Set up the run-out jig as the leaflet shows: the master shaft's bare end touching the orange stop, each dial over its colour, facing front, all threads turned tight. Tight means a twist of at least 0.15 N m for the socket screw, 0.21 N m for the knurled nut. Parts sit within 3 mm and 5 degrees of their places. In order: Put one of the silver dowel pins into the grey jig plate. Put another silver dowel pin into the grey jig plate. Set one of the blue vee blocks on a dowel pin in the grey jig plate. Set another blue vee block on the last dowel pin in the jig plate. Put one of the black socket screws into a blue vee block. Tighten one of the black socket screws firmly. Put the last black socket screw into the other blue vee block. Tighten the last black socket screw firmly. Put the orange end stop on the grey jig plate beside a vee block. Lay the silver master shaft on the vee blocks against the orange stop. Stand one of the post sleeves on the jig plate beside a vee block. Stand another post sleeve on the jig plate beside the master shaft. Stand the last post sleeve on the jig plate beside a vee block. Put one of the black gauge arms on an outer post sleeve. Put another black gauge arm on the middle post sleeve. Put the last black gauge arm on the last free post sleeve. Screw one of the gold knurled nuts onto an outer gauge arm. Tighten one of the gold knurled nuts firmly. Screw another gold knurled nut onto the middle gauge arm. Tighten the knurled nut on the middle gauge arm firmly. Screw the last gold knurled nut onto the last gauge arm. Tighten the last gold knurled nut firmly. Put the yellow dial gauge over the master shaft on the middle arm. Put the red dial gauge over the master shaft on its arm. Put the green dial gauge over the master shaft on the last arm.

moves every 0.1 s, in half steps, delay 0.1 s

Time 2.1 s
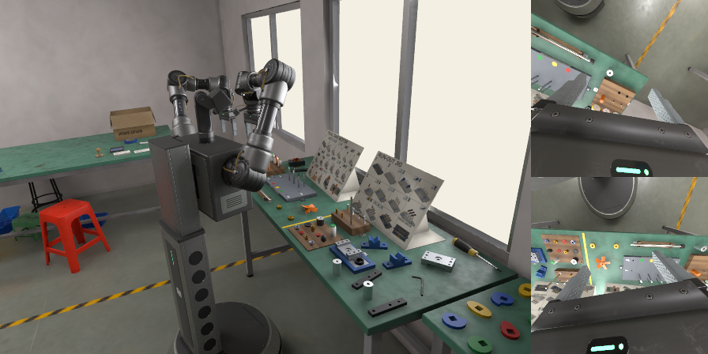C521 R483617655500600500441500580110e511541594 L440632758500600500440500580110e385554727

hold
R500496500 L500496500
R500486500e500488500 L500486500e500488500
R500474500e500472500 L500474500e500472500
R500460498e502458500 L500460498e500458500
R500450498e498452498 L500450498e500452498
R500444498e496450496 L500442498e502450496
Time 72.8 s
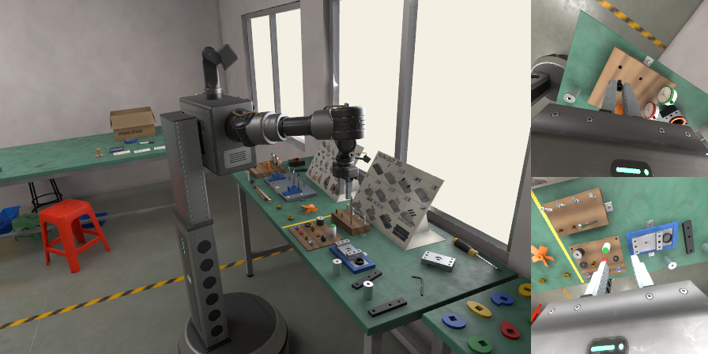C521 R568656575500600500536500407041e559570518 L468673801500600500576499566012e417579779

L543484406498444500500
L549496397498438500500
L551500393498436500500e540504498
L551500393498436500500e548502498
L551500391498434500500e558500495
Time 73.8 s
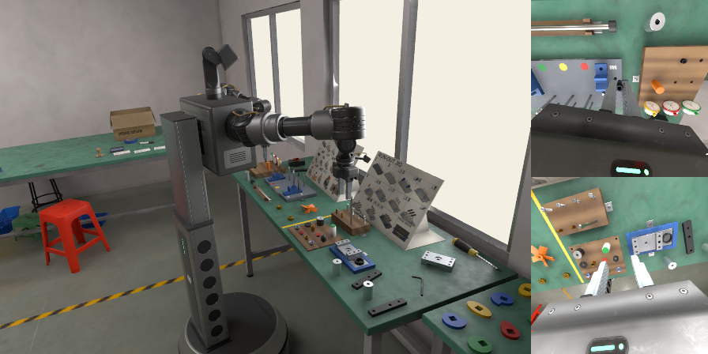C521 R568656574500600500536500407041e559571518 L491673750500600500479500598012e443579775

L522574453498470500500
L511584473500482498500
L502570492e510556494
L500548498e502542496
L500522500
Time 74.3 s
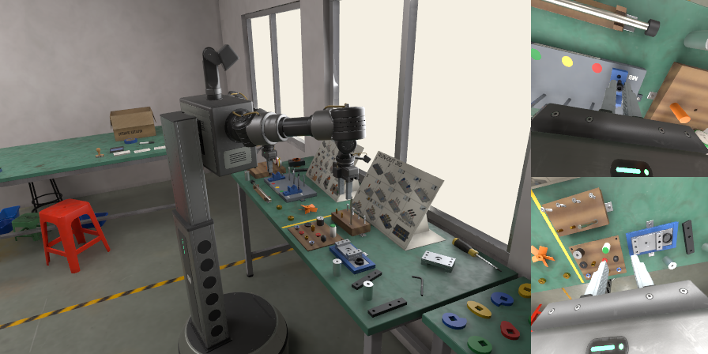C521 R568656575500600500536500407041e559570518 L494690743500600500464500593012e450592773

hold
hold
L500500500
hold
L500504500
L500512500
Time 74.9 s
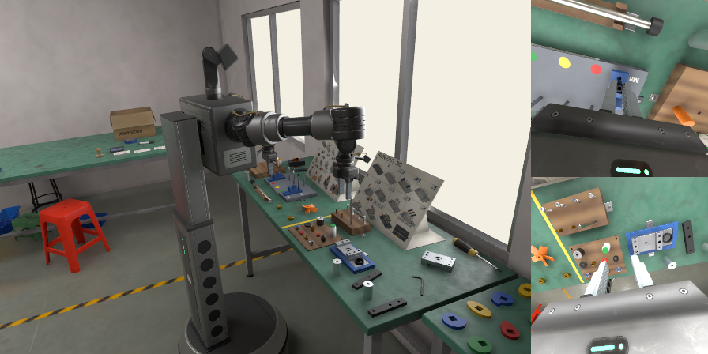C521 R568656575500600500536500407041e559570518 L494692743500600500464500593012e450593773

L500518498
L500520498
L500522500
L500524502
L500520500
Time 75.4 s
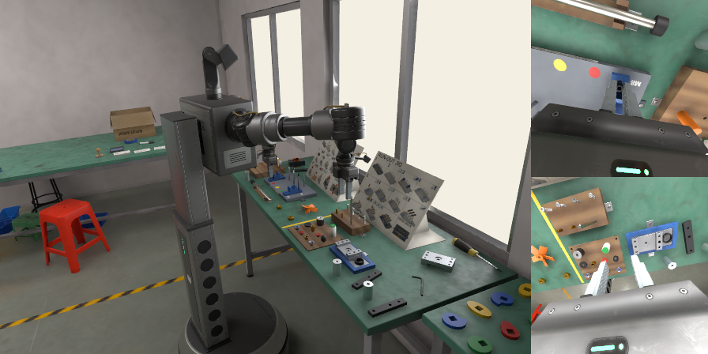C521 R568656574500600500536500407041e559570518 L495697743500600500464500593012e451597772

hold
L500504500
hold
hold
L500504500500544500500
L500504500500588500500e512486497
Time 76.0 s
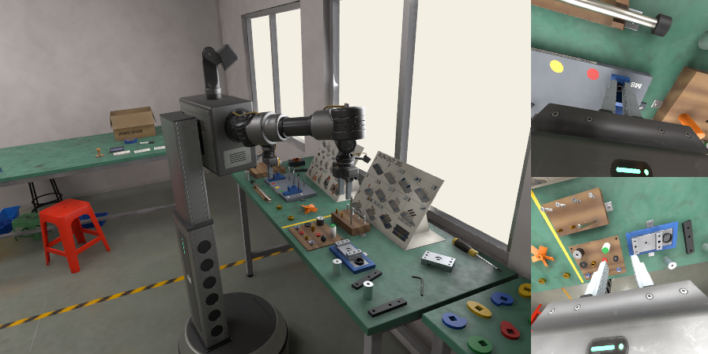C521 R568656574500600500536500407041e559570518 L494698743500600500473500596012e451597772

L500504500500614500500
L500504500500616500500
L500504500500616500500
L500504498500616500500e514486495
L500504498500618500500
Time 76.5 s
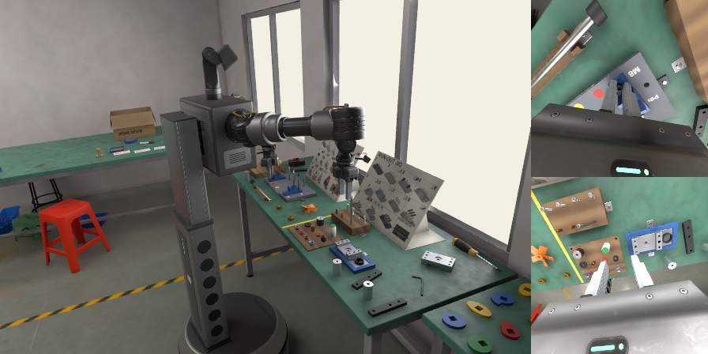C521 R568656574500600500536500407041e559570518 L494698743500600500566500575012e453593771

L500504498500616500500
L500502498500616500500
L500502498500616500500e502496500
L500502498500616500500
L500502498500618500500e498506500
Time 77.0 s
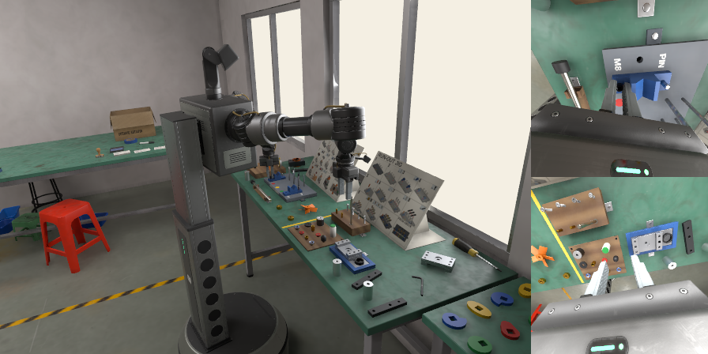C521 R568656574500600500536500407041e559570518 L495698743500600500599500486012e455591771

L500502498500618500500
L500502498500616500500
L500502498500616500500e498506500
L500502498500618500500
L500502498500618500500
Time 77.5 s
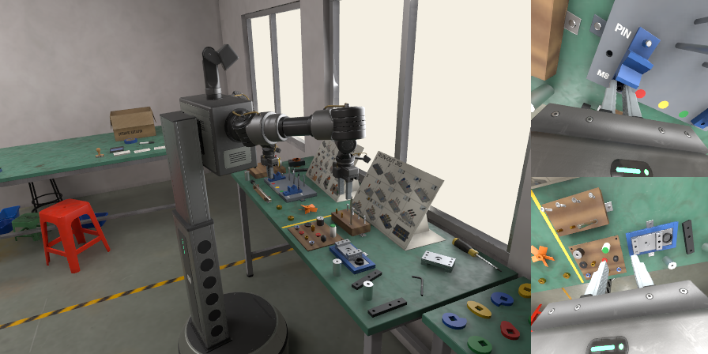C521 R568656574500600500536500407041e559570518 L495698743500600500541500409012e455591771

L500502498500610500510e500502500
L500502498500572500505
hold
hold
L498500500
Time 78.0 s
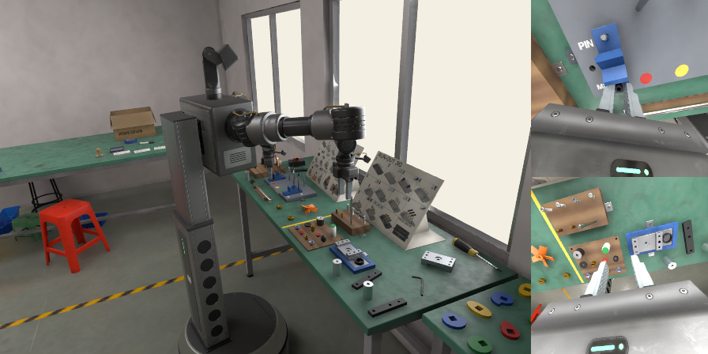C521 R568656574500600500536500407041e559570518 L495698743500600500490500401017e455591771

hold
hold
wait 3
L500472502500488498500
L500448502500468496500
L502454502500430496500
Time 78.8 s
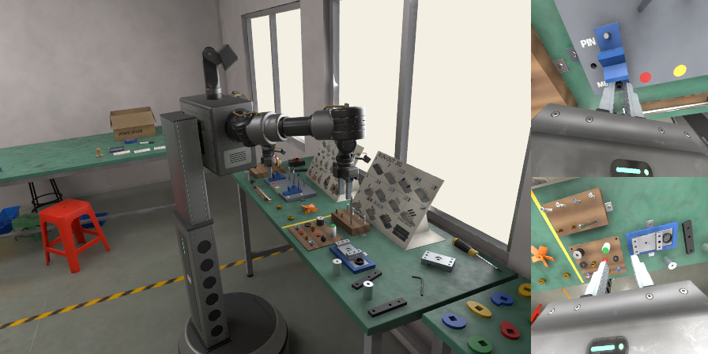C521 R568656575500600500536500407041e559570518 L495693743502600500499500400017e452588772

L500482498500398498500
L500498500498378500500
L500502500496374500500
L500502502496372500500e492512502
L500500500498374498500
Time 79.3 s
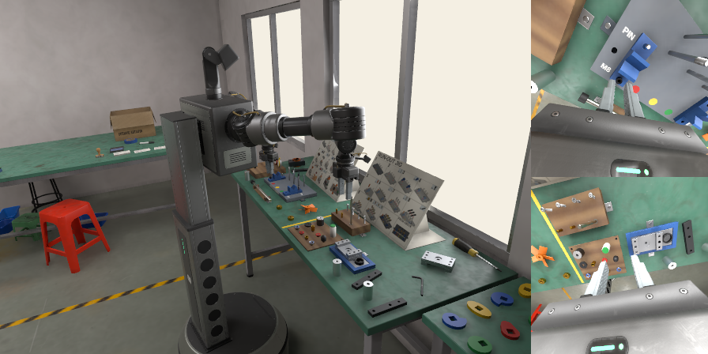C521 R568656575500600500536500407041e559570518 L495691743502600500584498446017e450591773

L500500500498374500500
L500500498498374500500
L500500500496372500500e496510500
L500500500498374498500
L498500500498372498500
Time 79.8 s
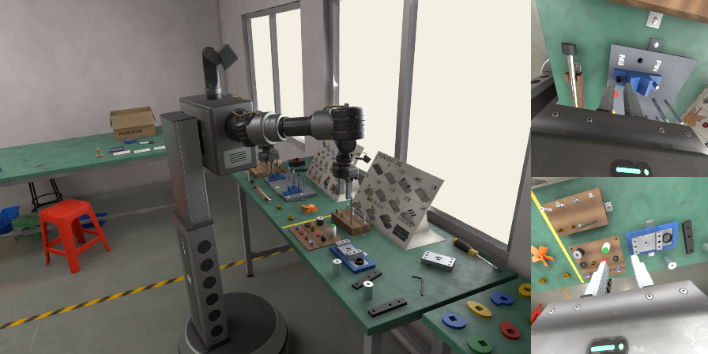C521 R568656575500600500536500407041e559570518 L495691743502600501586497550017e448594773

L498500500498374500500
L500500500496374498500
L500500500496374498500e494510500
L500500500496374498500
L500504500498380500500
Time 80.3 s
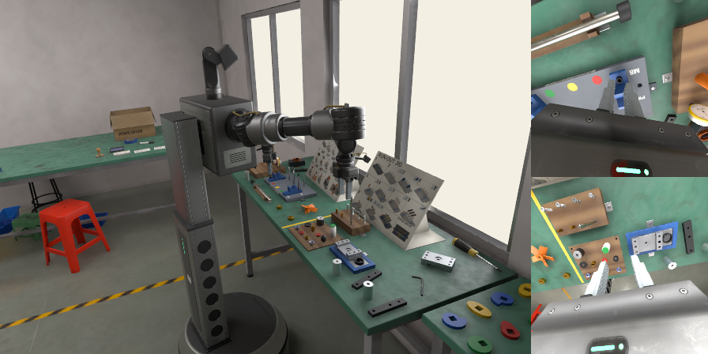C521 R568656575500600500536500407041e559570518 L495691743503600501494499600017e446598773

L498524500498408500500
L500540500498440500500
L500536500498472500500
L502522500500490500483
L500508500
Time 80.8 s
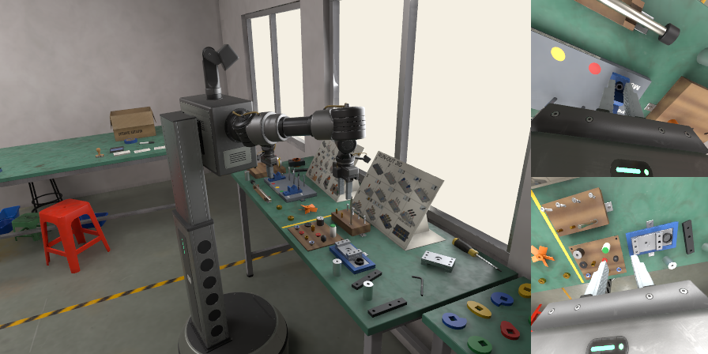C521 R568656575500600500536500407041e559570518 L495698743502600501448500585017e446604772

hold
hold
hold
hold
L500500498500544500500e504488502
L500500498502588500500
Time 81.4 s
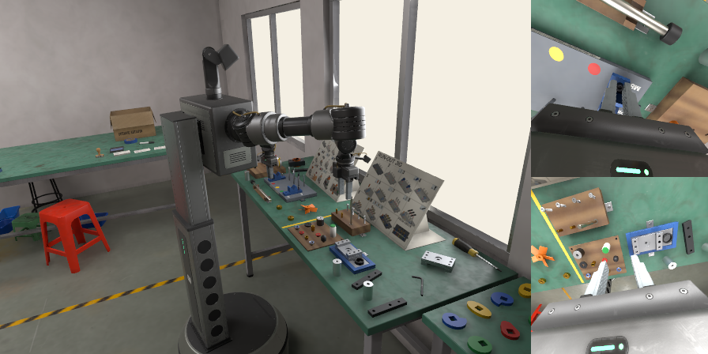C521 R568656574500600500536500407041e559570518 L495698743502600501457500590012e447604772

L500500498502610500500
L498500500502612502500
L498500500502612502500e510484499
L498500500504614502500
L498500500504614500500
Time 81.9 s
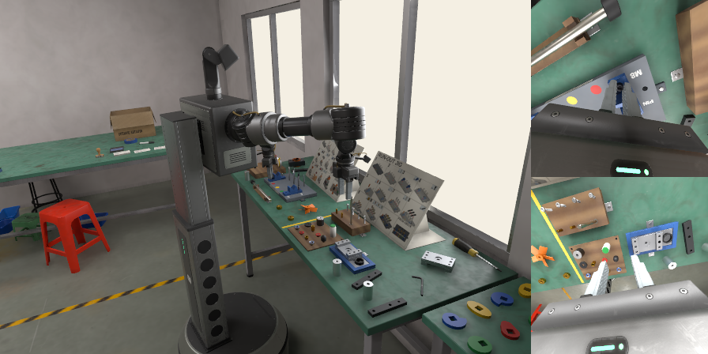C521 R568656574500600500536500407041e559570518 L495698743502600500551498586012e448600772

L500500500504612500500
L500500500502612502500e512480499
L500500500504614502500
L500500500504614500500
L500500500504614500500
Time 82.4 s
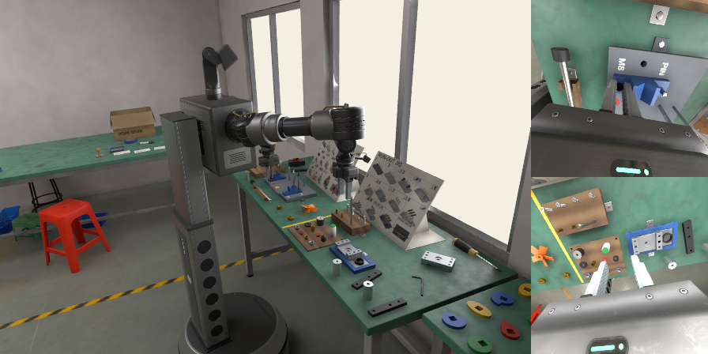C521 R568656574500600500536500407041e559570518 L495698743502600501600498505012e451596772

L500500500502612500500e508480500
L500500500502614500500
L500500500502614502500
L500500500504614502500
L500498500504614500500
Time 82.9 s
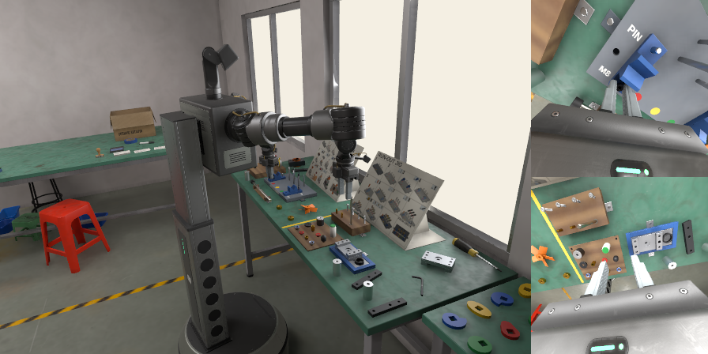C521 R568656574500600500536500407041e559570518 L494698743502600501560500420012e453593771

L500498500502608500510e510482498
L500498500500570500505
L500498500500528500500
L500500500
hold
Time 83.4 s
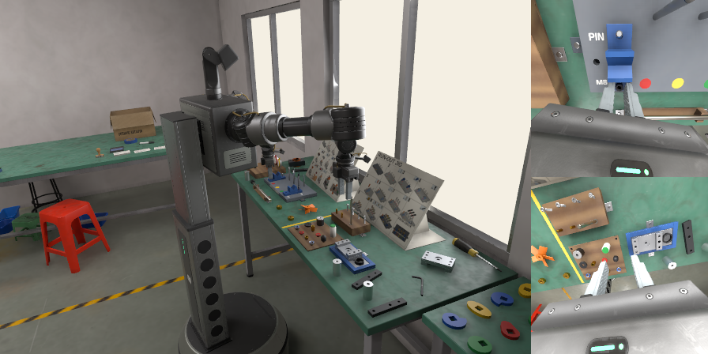C521 R568656574500600500536500407041e559570518 L495698743502600501513500401017e454590771

L500500500500500500500
hold
hold
L500500500
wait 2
L500474500500486500500
L500452500500468500500
L500458500500434500500
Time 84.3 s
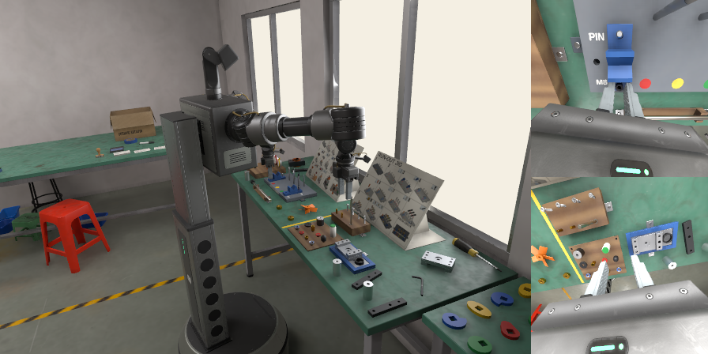C521 R568656575500600500536500407041e559570518 L495695743503600501519500402017e453588772

L498482500498404500500e490498504
L498498500496386500500e492512502
L500502502496380498500
L500502502498382500500
L500500500498382500500e494510502
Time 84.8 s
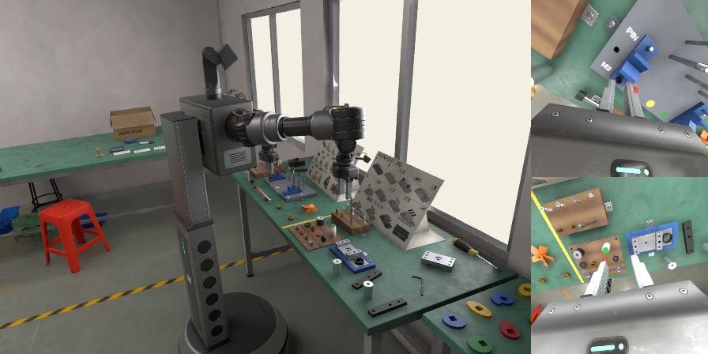C521 R568656575500600500536500407041e559570518 L494691743503600501587498451017e450590773

L500498498498382500500
L500500498498380498500
L500500500498382498500e496510500
L500500500496380498500
L500500500496384500500
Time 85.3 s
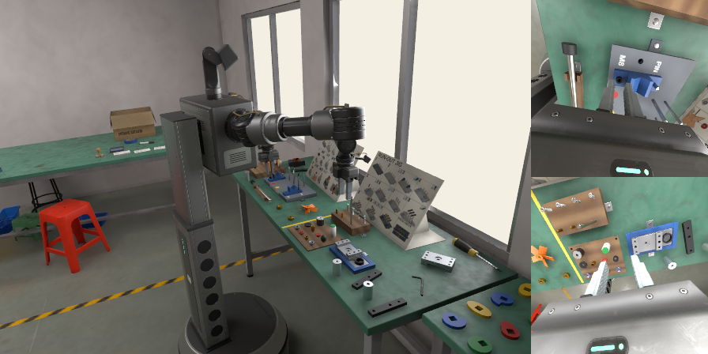C521 R568656574500600500536500407041e559570518 L495691743503600501587497550017e449592773

L498500500496382500500
L500500500498382500500
L500500500498380500500e496512500
L500500500498380498500
L500504500498386498500
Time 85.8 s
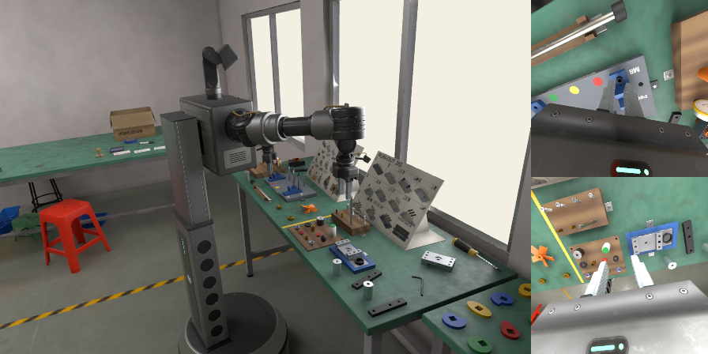C521 R568656574500600500536500407041e559570518 L495691743502600501502499600017e447596773

L500522500498414500500e502520496
L500540500498442500500e504526494
L500538500500472500500e502522496
R500500500 L498524500500490500483
L500508500
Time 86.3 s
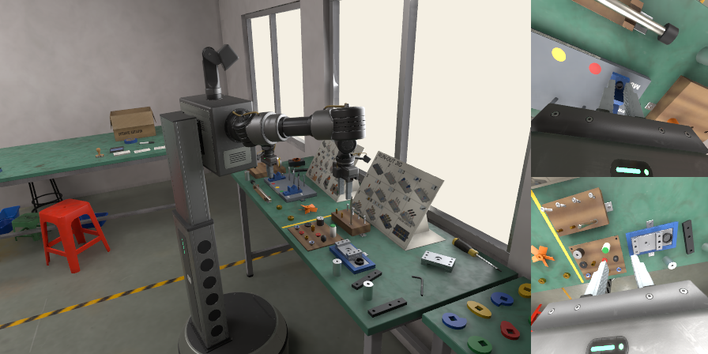C521 R568656575500600500536500407041e559570518 L495698743502600501448500585017e448601772

hold
hold
hold
hold
hold
L500502498500544500500
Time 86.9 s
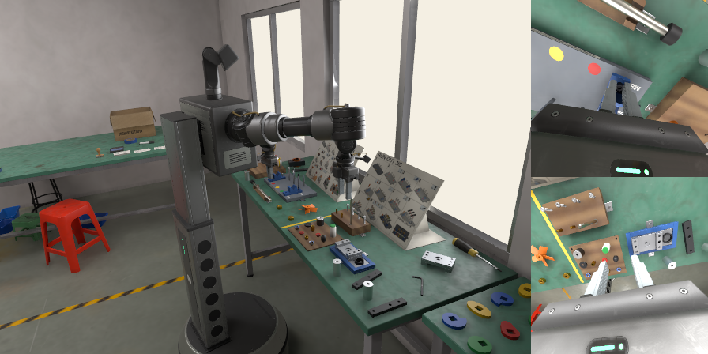C521 R568656574500600500536500407041e559570518 L495698743502600501448500585012e448602772

L500502498502588500500
L500502498502612500500e506488500
L500502500502614502500
L498502500502616502500
L498502500504616502500e510484499
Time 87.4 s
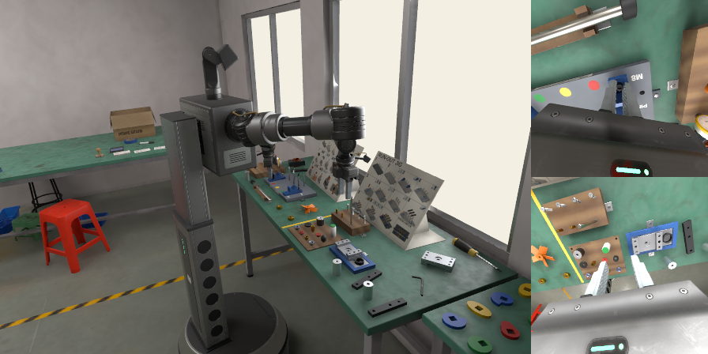C521 R568656574500600500536500407041e559570518 L495698743502600500532499595012e449599772

L500502500504616500500
L500502500504616502500
L500502500502612502500e514482497
L500502500502612500500
L500502500502614500500
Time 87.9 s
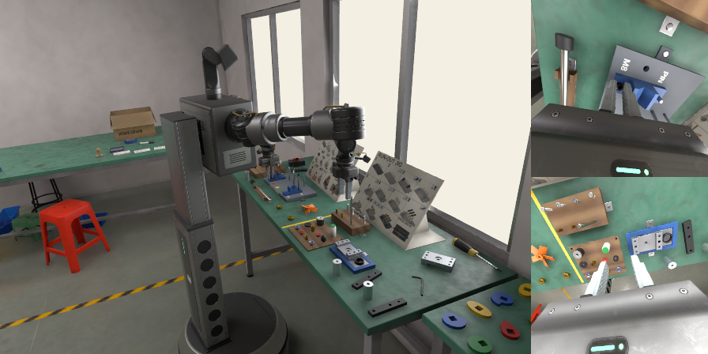C521 R568656574500600500536500407041e559570518 L495698743502600500597498525012e451595772

L500502500504614500500
L500502500504614500500e516480495
L500500500504614500500
L500500500502614502500
L500500500502614502500e504500498
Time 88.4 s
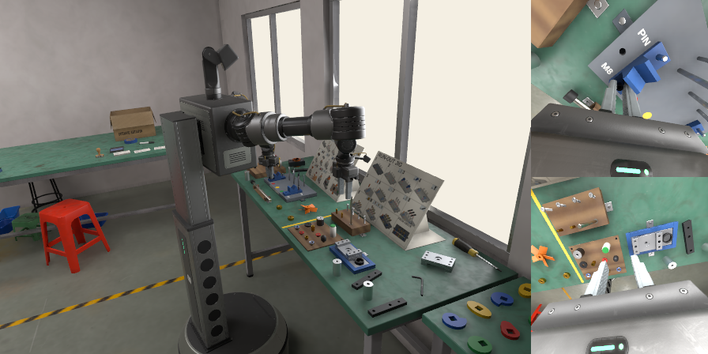C521 R568656574500600500536500407041e559570518 L494698743502600501574499432012e454591771

L500500500502612502500
L502500500502606500510
L502500500502570500504
hold
hold
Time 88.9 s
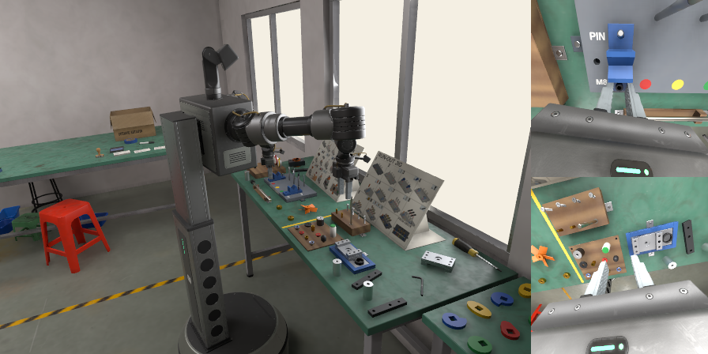C521 R568656574500600500536500407041e559570518 L495698743502600501513500401016e455590771

L500500500500500500500
hold
L498500500
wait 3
L500474500500486500500
L500452500500468500500
